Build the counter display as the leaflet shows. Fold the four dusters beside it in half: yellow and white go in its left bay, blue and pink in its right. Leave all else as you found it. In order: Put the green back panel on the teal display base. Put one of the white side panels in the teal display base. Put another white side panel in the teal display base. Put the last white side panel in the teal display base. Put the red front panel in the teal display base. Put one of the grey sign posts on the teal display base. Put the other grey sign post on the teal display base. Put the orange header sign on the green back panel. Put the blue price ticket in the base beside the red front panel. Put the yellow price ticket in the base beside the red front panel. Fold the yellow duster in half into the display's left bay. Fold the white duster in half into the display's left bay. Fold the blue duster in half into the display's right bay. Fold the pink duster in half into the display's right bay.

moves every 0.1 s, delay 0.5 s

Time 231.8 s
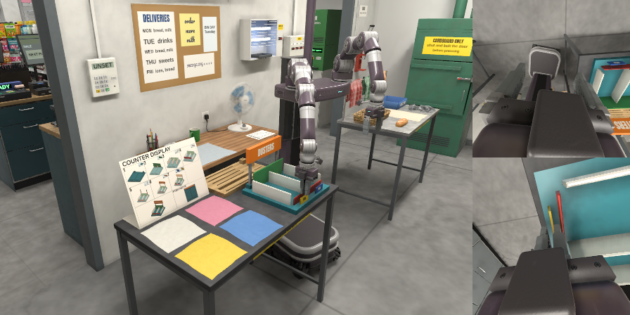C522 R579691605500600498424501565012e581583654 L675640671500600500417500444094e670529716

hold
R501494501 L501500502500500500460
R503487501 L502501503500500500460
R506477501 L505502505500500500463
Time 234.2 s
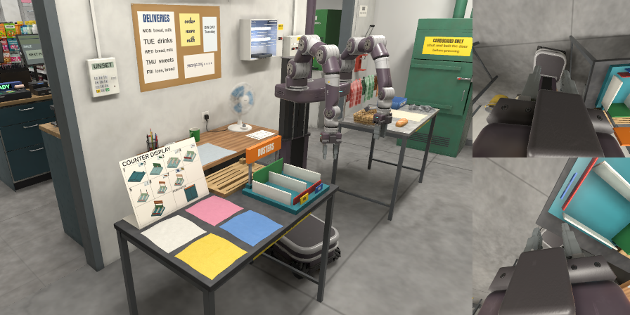C522 R618666650501599489400501497040e608543673 L690651680500600500417500444040e680534717

R531500536498491499500e515502527 L509505507e504503500
R532500536498491498500e515502526 L509505507e504502499
R532499535498492498500 L510505506
R532499535498492498500e517501523 L510506507
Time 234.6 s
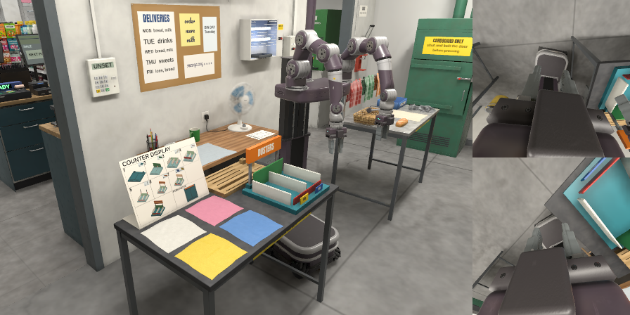C522 R630665665504599485403500474040e613543691 L694654683500600500417500444040e683536717

R531500535498492498500 L509506507
R531500535498492498500e519502521 L508506506
R532499534498492499500e522501520 L509506507
R533499533498492499500e523502520 L509506507
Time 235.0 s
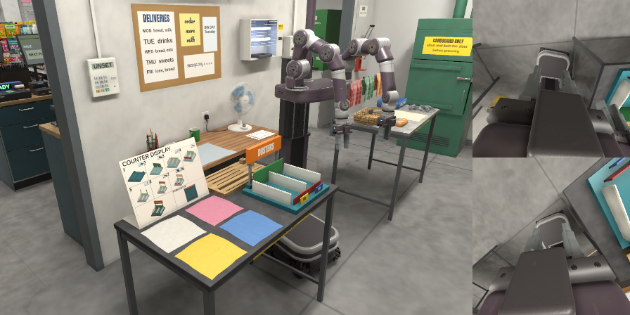C522 R644665680507598482407500462040e618544704 L698656685500600500417500444040e686537717

R534500532498493498500 L509506507
R536500530 L509505506
R538499529 L508505506
R539500527 L508505506
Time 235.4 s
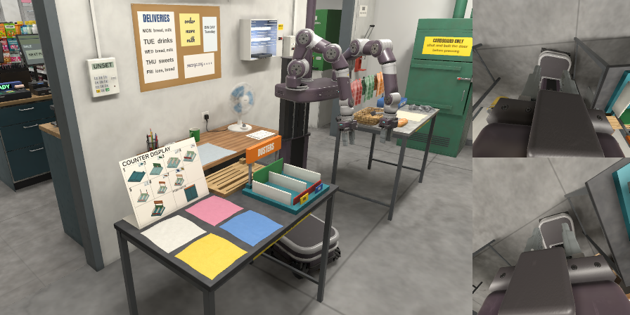C522 R657665695511597479413500451040e625545715 L702659688500600500417500444040e690539717

R538500526 L508506506
R535500524 L508505506
R530499521 L506504505
R521499515 L504502503
